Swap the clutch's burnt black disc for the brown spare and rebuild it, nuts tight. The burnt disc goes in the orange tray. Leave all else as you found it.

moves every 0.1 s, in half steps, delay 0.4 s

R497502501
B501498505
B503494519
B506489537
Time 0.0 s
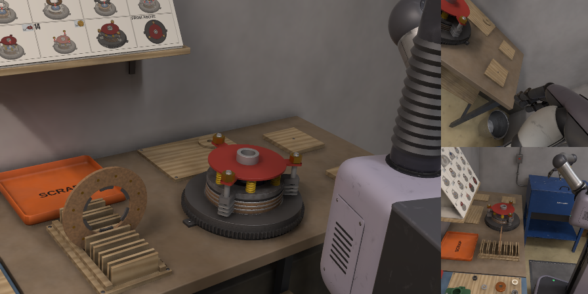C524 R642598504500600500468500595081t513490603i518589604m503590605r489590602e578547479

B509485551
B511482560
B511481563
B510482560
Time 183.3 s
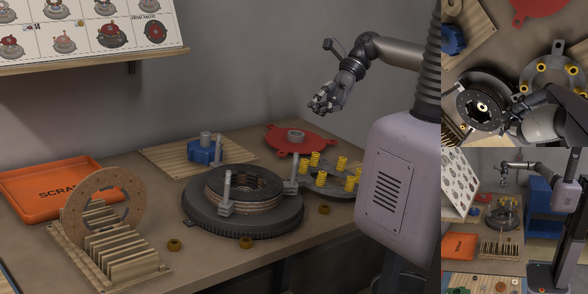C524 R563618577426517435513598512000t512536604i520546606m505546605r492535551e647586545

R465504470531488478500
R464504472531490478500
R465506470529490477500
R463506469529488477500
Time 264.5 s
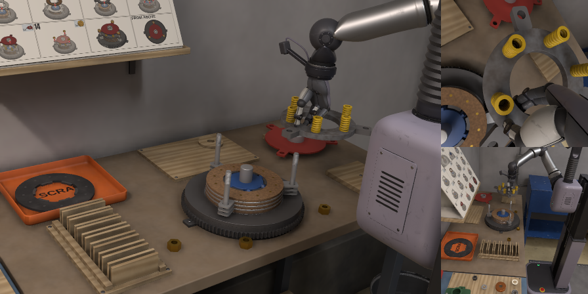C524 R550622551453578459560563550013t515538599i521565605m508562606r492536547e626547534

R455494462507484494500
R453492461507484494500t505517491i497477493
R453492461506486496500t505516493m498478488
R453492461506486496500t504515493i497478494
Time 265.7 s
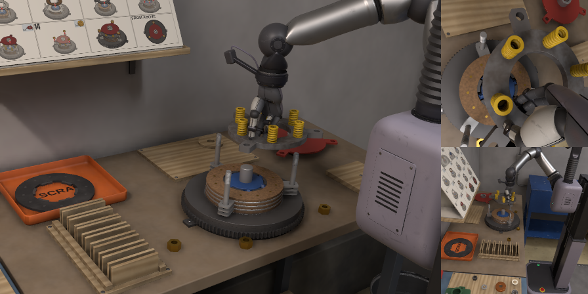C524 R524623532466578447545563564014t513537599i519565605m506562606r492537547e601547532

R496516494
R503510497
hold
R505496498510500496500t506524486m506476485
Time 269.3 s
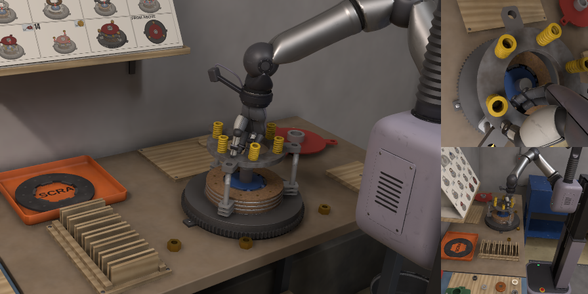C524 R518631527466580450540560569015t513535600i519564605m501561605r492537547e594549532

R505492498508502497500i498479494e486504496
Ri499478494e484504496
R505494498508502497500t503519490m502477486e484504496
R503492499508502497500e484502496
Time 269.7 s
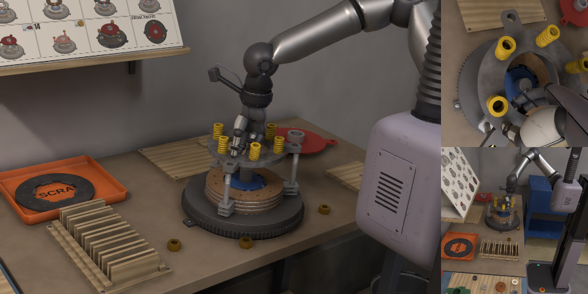C524 R518631527466580450540560569015t514535600i519564605m502561605r492537547e594549532

R503492499507504499500t502519491m499478487e484502496
Rt501518492i497480494m494479489e486502496
R505494498508504497500t502516492i496482494m494480489e486502496
R505492498508504497500t504515493i497482495e486504496
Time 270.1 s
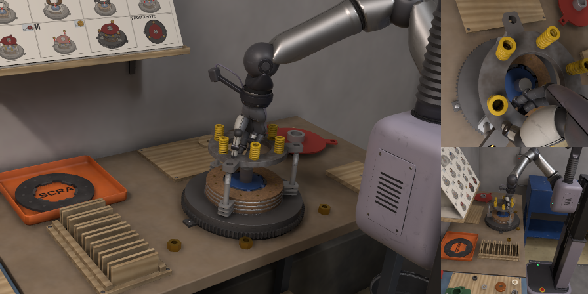C524 R518631527465580451541560569016t515535600i520564605m509562605r492537547e595548532

R505492498t505515493m498478488e486502496
R505492498508502497500t506521489i499476493m499475485e486504496
R505494498508502497500t506524487i499474492m499474484e484504496
Rt506524486e484504496
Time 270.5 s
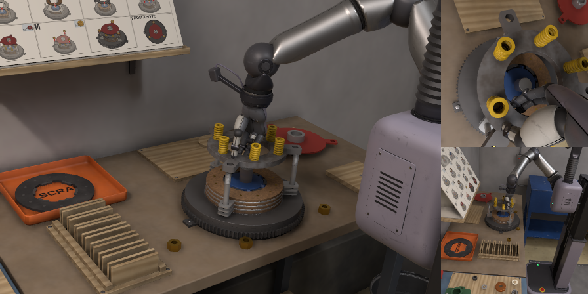C524 R518631527464580451542560568016t512535600i518565605m505562606r492537547e595548531

R503492497e484504498
Rt504523487i498476492m495475485e484504498
Rt504521489i497478493m495477487e484504498
Rt504519491i497479494m494478488e484504496
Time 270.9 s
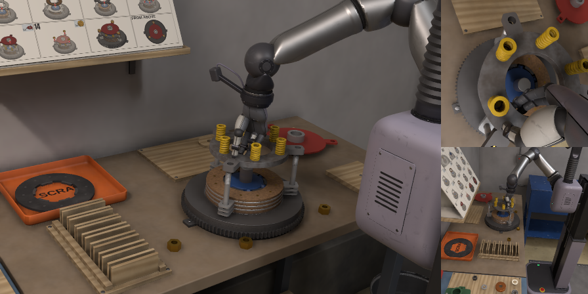C524 R518631527463580452543560567016t513535600i519565605m508562605r492537547e595548531

Rt504517492i497481495m495479488e486504496
Rm498478487e486504496
Rt506518491i499478493m499477486e486504498
Re484504498
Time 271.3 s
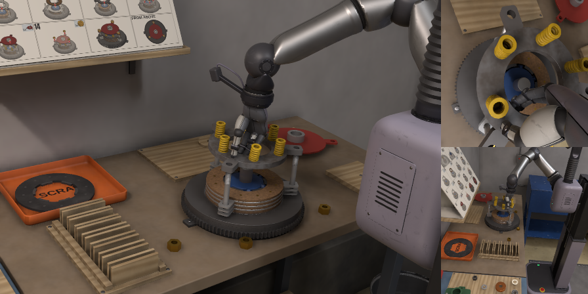C524 R518631527463580452543560567016t513535600i520564605m508562605r492537547e595548531

Re484504498
Rt505520490i499477493m498476486e484504496
Re484504496
Re484504496
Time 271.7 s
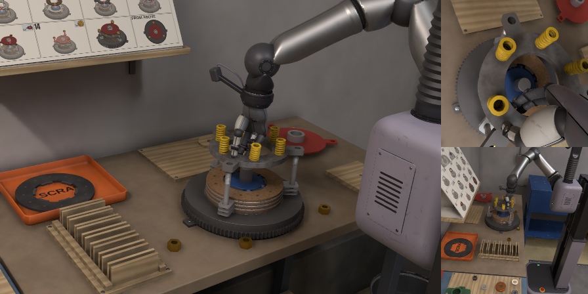C524 R518631527463580452543560567016t513535600i519565605m506562606r492537547e595548531

Rt506521489m503476486e484504496
Rt507523487i498476492m504476485e484504496
R504492495509500495500m506476485e483504495
R504492495510500496500t507524486i499475492m506475485e483502495
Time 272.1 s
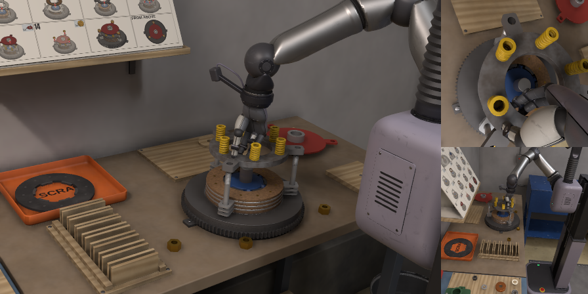C524 R518631527463580452543560567016t513535600i519565605m500562605r492537547e595548531

Rt507525485i500474492e483502495
R506492496510500496500t507527484i500474491m506474484e483502495
R505492498t505530478i498475492m502477489e483502495
Rt503529479m502478489e483502495
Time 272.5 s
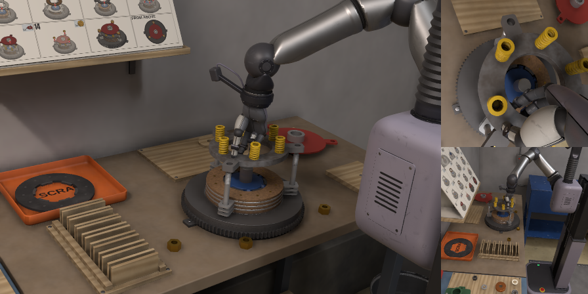C524 R518631528463580453543560568016t512535601i517565605m497561605r492537547e595548531

Rt503527481i498476492m502478489e483504495
Rt503524484i499475492e484504496
Ri499474492m500475488e484504496
Re484504496
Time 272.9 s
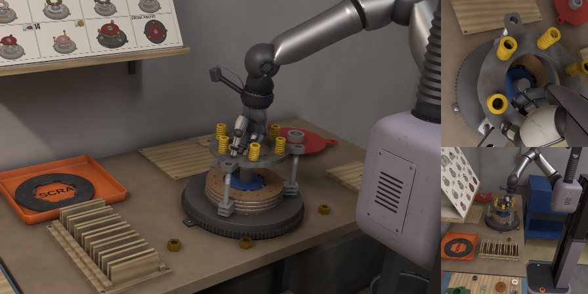C524 R518631527464581454543559569016t515536600i519565605m503562605r492537547e594547530

Rt503522486e484504498
Rt502521487i496475493e486506498
Rt502520488i496477493m497477488e486506498
Rt502518490i496478494m497478489e486506498
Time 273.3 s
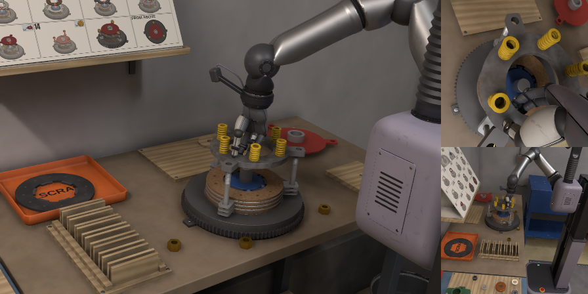C524 R518631527464581454543558569014t516538599i521566605m507563606r492537547e594547530

Rm498477488e486504496
Re484504496
Re484504496
Rt504519489i498476493m500475487e484504498
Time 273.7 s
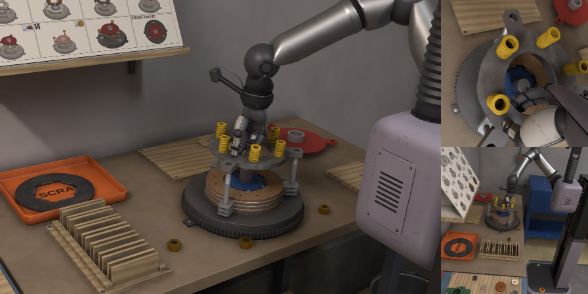C524 R518631527464581454543558569014t515538599i520566605m505563606r492537547e594547530

Rt504520488i498475493e484504498
Re484504498
R503490497510500496500e483504495
Re481502494
R503490497510498496500t503519490i497476493e482502492
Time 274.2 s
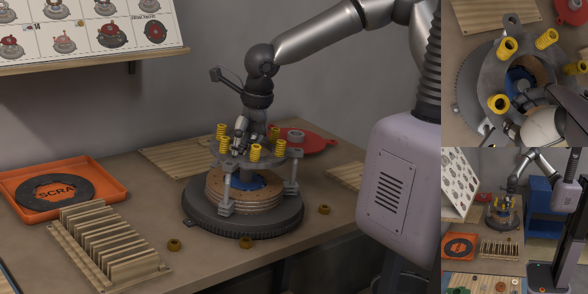C524 R518631527464581454543559569015t515538599i520566606m506563606r492537547e594547530

R504490495e482502492
R504490495509498495500t504518490i498477493e482504492
R503490497509500493500e481504494
R503490497e481504494
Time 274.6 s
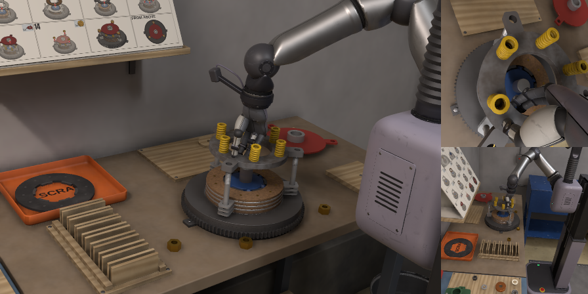C524 R518631527464582455543558570015t515538599i520566606m506563606r492537547e594547530

R503492497510500496500e483504495
Re484504496
Re484504498
Re484504498
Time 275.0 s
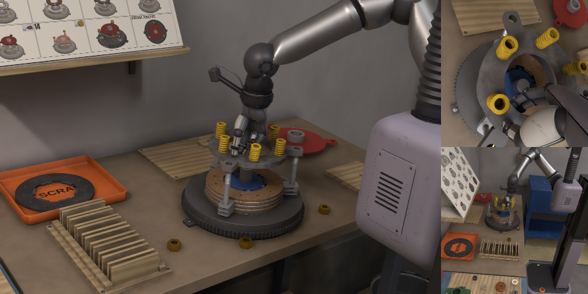C524 R518630527465582455543557570015t516537599i521566605m507563606r492537547e593547529

Re484504498
R503492497e484504496
Re484504496
Rt504518491m497475486e484504496
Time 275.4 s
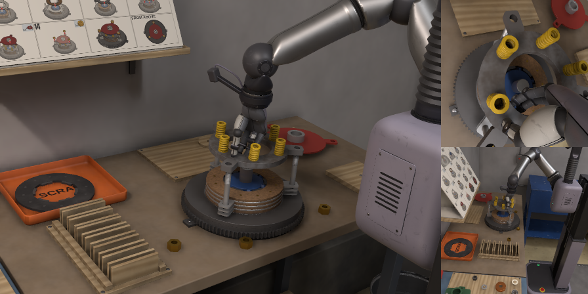C524 R518630527466583456543556571015t516537599i521566605m507563606r492537547e593547529

Re486504498
Re486506498
Rt506520489i498475493m503477488e486506498
Re484506498
R503492497506500496500t505522487m504478487e484506498
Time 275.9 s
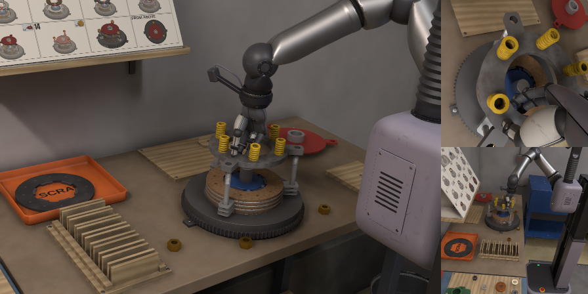C524 R518630527465583456543556571015t515537599i520566605m500562606r492537547e593546529

Re486506498
Rt504521488m503477487e486506498
R505492498506498496500e487504499
Re487504499
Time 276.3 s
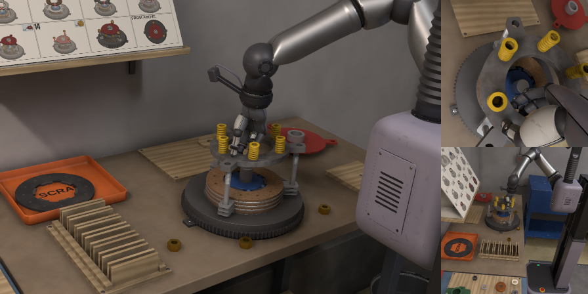C524 R518630527465583456543556571015t516537599i520566606m501562606r492537547e593546529

R505492498507498499500t501523485i497476493m502479490e489504500
R505492498507496499500e492506499
R505492498508496501500e492506499
Rm501477489e491506501
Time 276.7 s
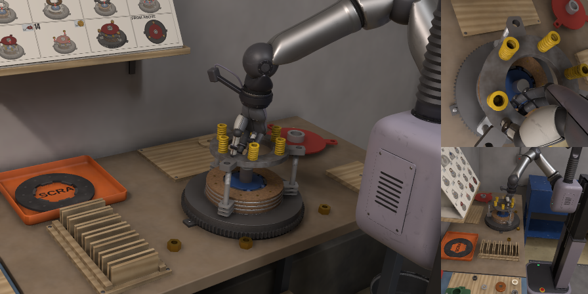C524 R518630527466583455542556571015t517537599i521566606m502562606r492537547e593547529

R504494500506496500500e491504501
R504494500506496500500i498475493m501476488e489504500
Re489504500
R503492497507498499500t503523485i498474492m503475487e488506502
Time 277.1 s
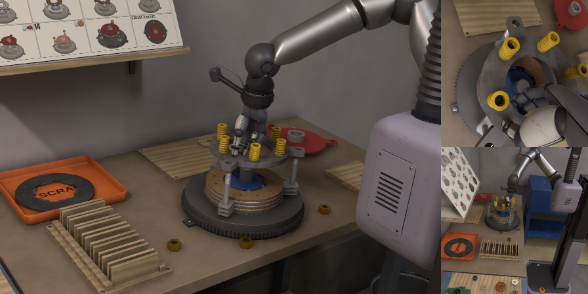C524 R519630527465582455540557572015t516538599i520567606m502563607r492537547e594547530

R503492497507498499500e488506502
Re487506501
Rt502522486i497475493e487506499
Rt501521487i497476493m498475487e486506498
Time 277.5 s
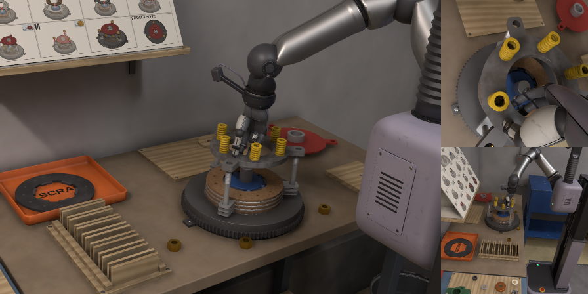C524 R519630527465581454538557573014t516538598i520567606m503563606r492537547e595546530

R503492497t501520488e486504496
Re484504496
Rt502519489i497476494m500476488e484504498
Rt502520487i497475493m500475487e484504498
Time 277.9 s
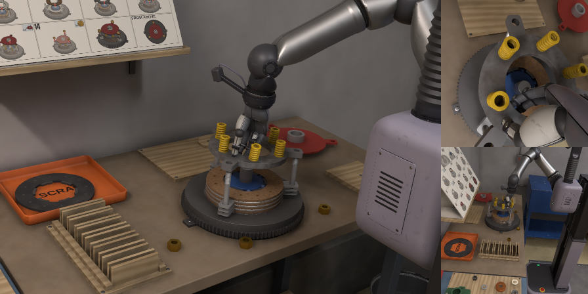C524 R519631527464581454537558573015t517538598i521566606m506564607r492537547e595547530

Re486504498
Re484504498
Rt503521487e484504498
Rt504522486i498474492m501474486e484504496
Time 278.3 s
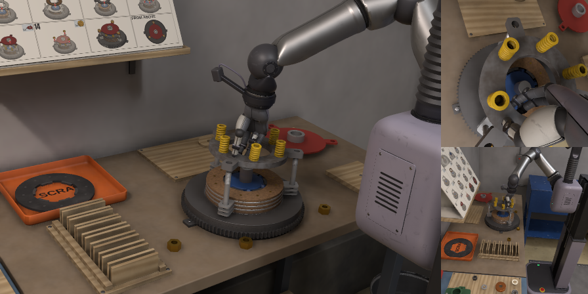C524 R519630527464581453537558573015t516538598i520567606m504564607r492537547e595547530

Re484504496
Re484504496
Re484504498
R503492497510500496500t502521488i496475493e484504496
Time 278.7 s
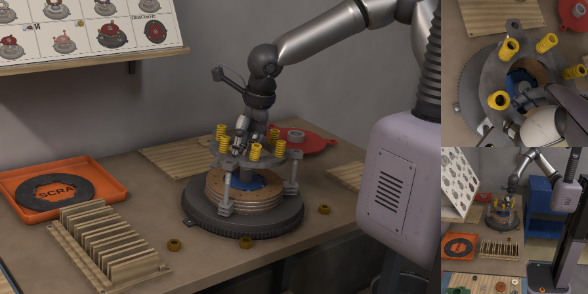C524 R519631527465581453537558573015t516538598i520567606m504564607r492537547e595547530

Re483502495
Rt502520488e482502492
R503490497510500496500e482500492
R503490497511500494500t503521487i497474492m498473485e480500492
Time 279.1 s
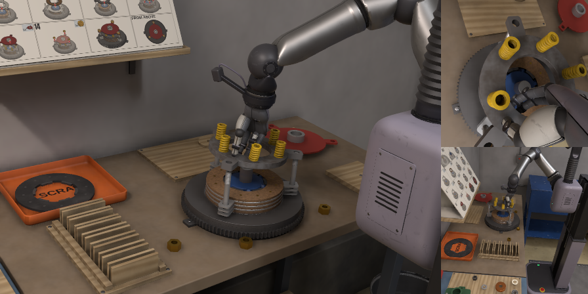C524 R519631527465581454537558573015t517538598i521567606m506564607r492537547e595547530

R504490495513498495500t503522486i497473492m498472485e480500492
R504492495513498495500t505523485e478500491
R504494495511500494500t505524484i499472491e478502491
R498494484509500495500t500516491i498475491m495473487e478504491
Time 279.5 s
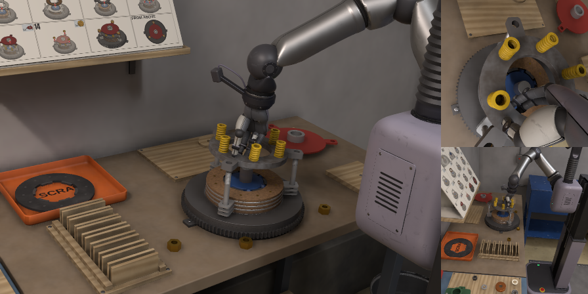C524 R519630527465582455537556574015t516538598i520567606m503564607r492537547e595546529

R493504475500498500500t493468516i501500502m497499502r500497508e478506495
R493502475497498501500r500496507
R496500479i501497501m497496500r500498506
Rt499488503i501496500m497492498
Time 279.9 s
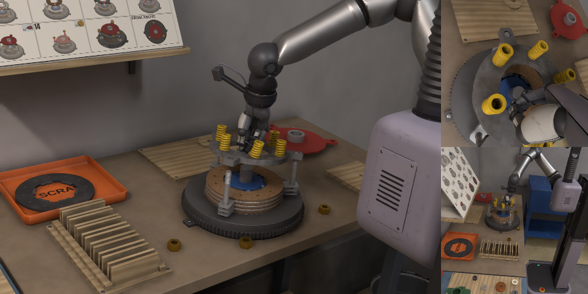C524 R520630530468586460539551577000t519556589i519555603m509556604r492537547e594545528

Ri500499500m499498500
hold
Rm501501500
hold
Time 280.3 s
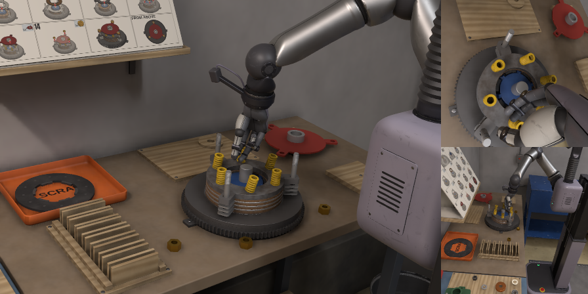C524 R519630526468585459538552577018t512525604i520555606m505555606r492533555e593544526

R502500496t500498500i500502500m500502500
R505486504t500490500i500510500m500510500
R510466517t500482500i500518500m500517500
R520458541504492500500t500482500i500518500m500517500
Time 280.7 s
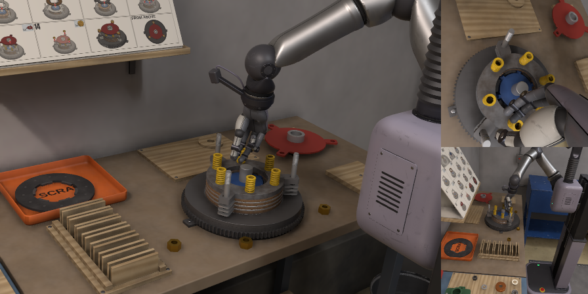C524 R519630527468585458538552577019t513524604i520555605m505555605r492533555e593544526

R531464565512482498500
R541478589519472497500e537516531
R546490604521466496500
R550498610523462497500
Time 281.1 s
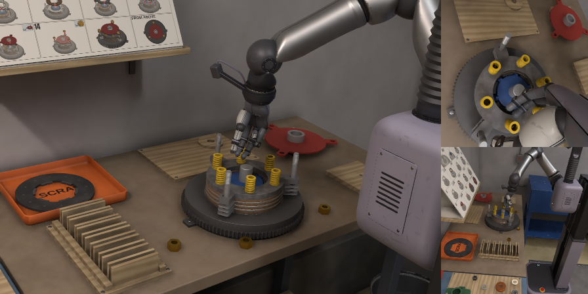C524 R520626530468585458537552577050t513509605i520571606m505571606r492533555e596543527

R551502610523460497500
R551500610523462497500e537528535
R551500610524462495500e535532536
R551502610524462495500e533536535
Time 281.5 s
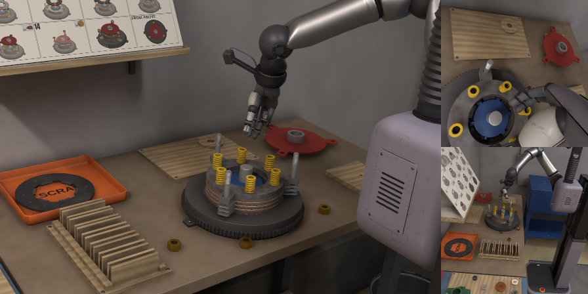C524 R528623547477590463522542588060t513503604i520576606m505575606r492533555e605544531

R550502610523462497500
R550502610523462497500
R550502608525462497500
R552502608526462496500
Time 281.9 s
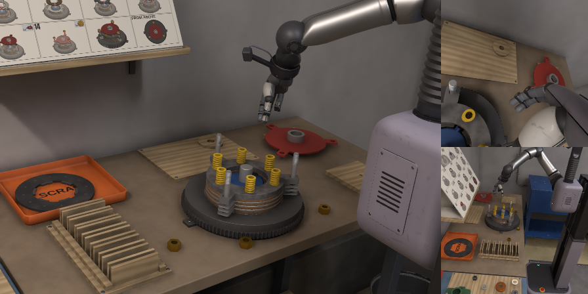C524 R537623568487595471501529596060t513503604i520576606m505575606r492533555e613548536

R552502608526462496500e524550532
R552504608523462497500
R552512608521464496500
R552528604520468498500
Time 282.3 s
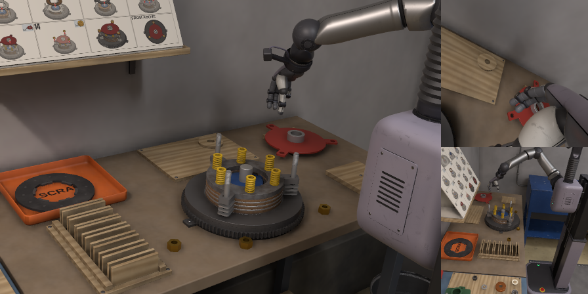C524 R546624588494598482478516596060t513503604i520576606m505575606r492533555e621553540

R550544599519472497500
R547564591514480497500
R542580580510488498500
R536592569504494500500
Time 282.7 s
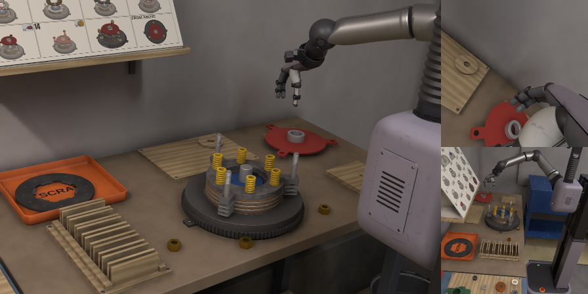C524 R554626608499600494458505590060t513503604i520576606m505575606r492533555e626561544

R531598561503496499500
R526588548
R520572536
R514546519
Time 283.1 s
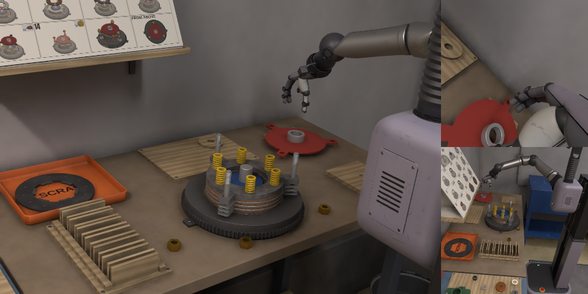C524 R562639624500600499449501586060t513503604i520576606m505575606r492533555e625572549

R508522506
hold
hold
hold
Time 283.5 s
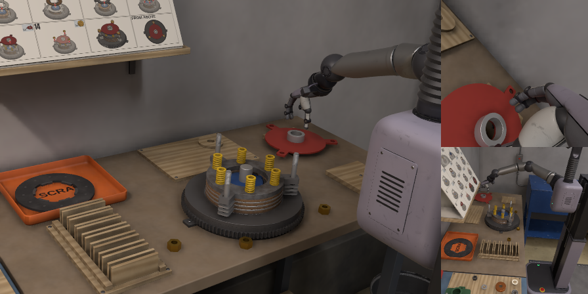C524 R565652632501600499448501585060t513503604i520576606m505575606r492533555e620584552

hold
hold
R499498491
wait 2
R499498491
hold
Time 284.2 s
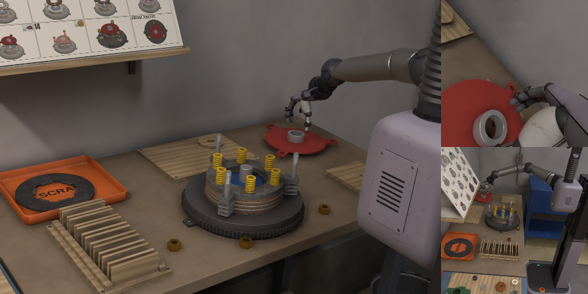C524 R565653633500600500448500585060t513503604i520576606m505575606r492533555e619585552

hold
R502510490500496500500
R502524490502492501500
R502532490502492501500
R502532490502494501500
R499530491
R502528490
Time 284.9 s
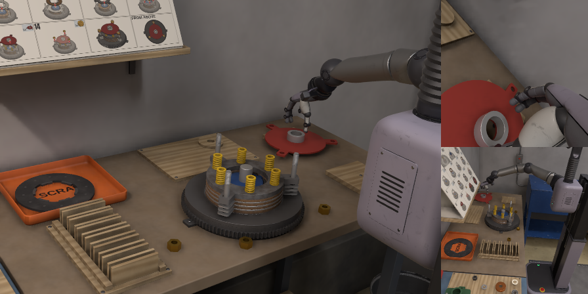C524 R565655633500600500446500584060t513503604i520576606m505575606r492533555e619586552

R502518490
R502508490500500500500
hold
hold
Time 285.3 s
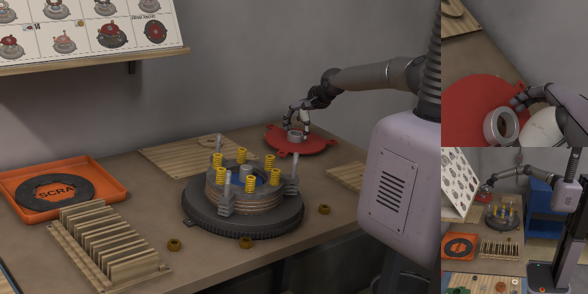C524 R565661633500600500444500583060t513503604i520576606m505575606r492533555e618590553

hold
Rt500505500i500497500m500496500
Rt500506500i500496500m500495500
Rt500506500i500496500m500495500
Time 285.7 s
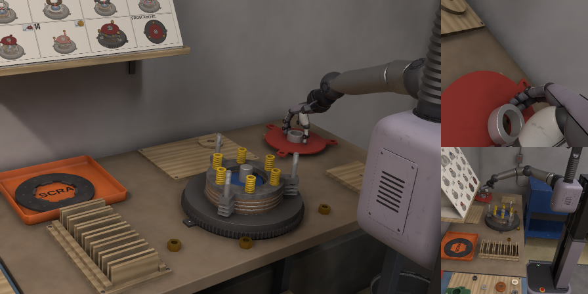C524 R565662633500600500444500583060t513503604i520576606m505575606r492533555e618591553

Rt500505500i500496500m500495500
Rt500505500i500496500m500495500
Rt500504500i500496500m500494500
Rt500499500i500495500m500499500
Ri500495500
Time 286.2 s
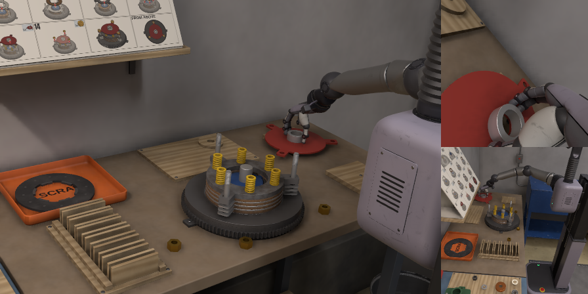C524 R565662633500600500444500583050t513509604i520572606m505570606r492533555e618591553

Ri500495500m500500499
Rt501515498i499494499m500492498
Rt502530493i499487497m500485495r500500498
Rt503539487i498480495m499480493
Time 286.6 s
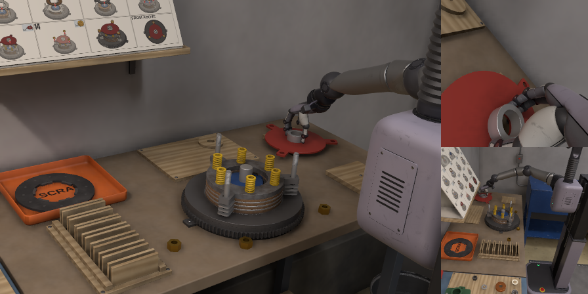C524 R565662633500600500444500583045t513509604i520566606m505567606r492533555e618591553

Rr500500497
Rt503538486i498479494m499479493
Rt502531491i498483496m500482495r500500498
Rt501527493i498485497m501484496r500500498
Rr500500498
Ri499485497r500500498
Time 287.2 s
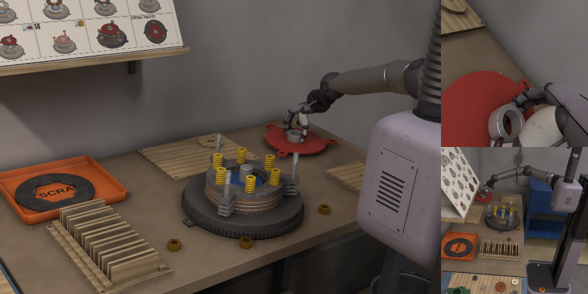C524 R565662633500600500444500583040t513513604i520565605m505565605r492533551e618591553

R502494490
R502484490t501532490i498483496m499483494r500501498
R502472490t501535488i498481496m499481494
R500456489t502539486i498479495m499479493r500501499e494500500
R497440486r500501499
R494424478502498501500
R494402474r500501499
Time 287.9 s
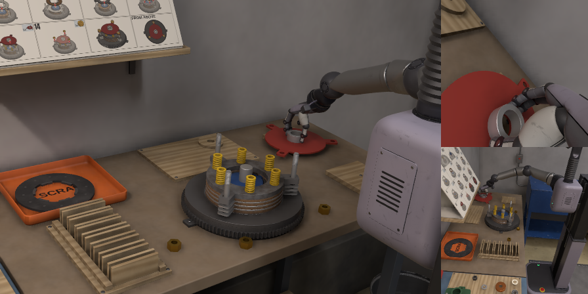C524 R565662633500600499444501583040t513513604i520565605m505566605r492534548e618590553

R493390471
R492384468500498500500
R490388461
R484394454500496500500
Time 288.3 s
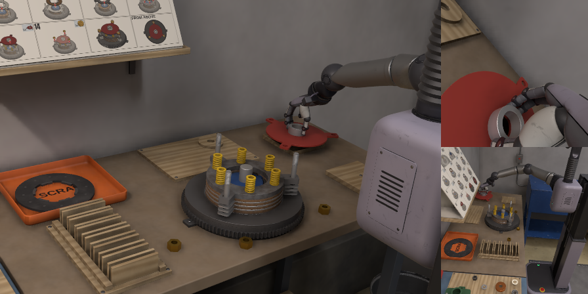C524 R565653632500600500444500583039t512513605i521564605m505565605r492535547e622584552

R475406435
R467420419e506460485
R458444398t506539486i497481495
R455464386
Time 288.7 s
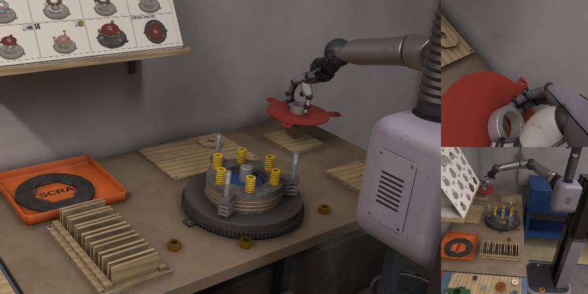C524 R563635628499600499443500582039t511513605i521564605m505565606r492536547e626574549

R451482378
R448490376
R448494376e473466487
R448494376e468470489
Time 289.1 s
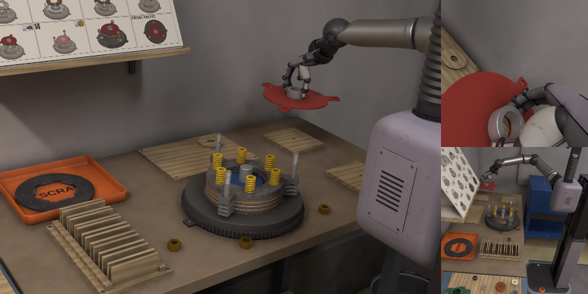C524 R556623612499600500442500581039t512512605i520564605m504565605r492536547e630565545

R450494375
R450494375
R450494375
R450496375t503540485
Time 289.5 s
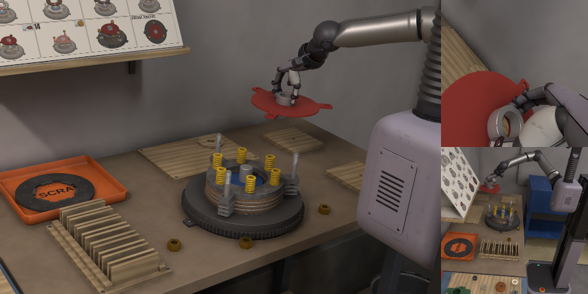C524 R548623594500600500442500581039t513512605i520564605m504564605r492536547e630558541

R449496377e436474486
R449496377
R452494382
R457496391
